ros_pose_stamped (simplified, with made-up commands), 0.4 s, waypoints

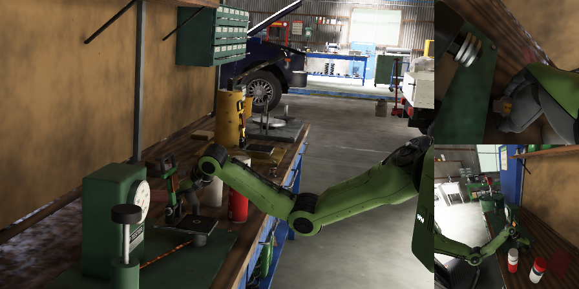R 604 -485 11, -15 -22 -97, 83 -56 0, 41, tips 16 18 124, 21 72 125, 4 75 125, -13 74 121. Camera 600 992 552, -5 -98 -22, -100 4 6
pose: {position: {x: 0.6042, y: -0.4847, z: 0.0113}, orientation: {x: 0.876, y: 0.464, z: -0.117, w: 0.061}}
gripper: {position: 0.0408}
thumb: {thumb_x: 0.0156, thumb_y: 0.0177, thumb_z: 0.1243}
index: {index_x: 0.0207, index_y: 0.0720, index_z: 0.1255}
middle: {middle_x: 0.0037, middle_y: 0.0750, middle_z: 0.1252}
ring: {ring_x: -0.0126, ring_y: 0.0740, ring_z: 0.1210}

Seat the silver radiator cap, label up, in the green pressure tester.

pose: {position: {x: 0.6044, y: -0.4840, z: 0.0587}, orientation: {x: 0.876, y: 0.465, z: -0.116, w: 0.061}}
gripper: {position: 0.0259}
thumb: {thumb_x: 0.0163, thumb_y: 0.0402, thumb_z: 0.1194}
index: {index_x: 0.0202, index_y: 0.0582, index_z: 0.1219}
middle: {middle_x: 0.0039, middle_y: 0.0666, middle_z: 0.1234}
ring: {ring_x: -0.0125, ring_y: 0.0725, ring_z: 0.1207}
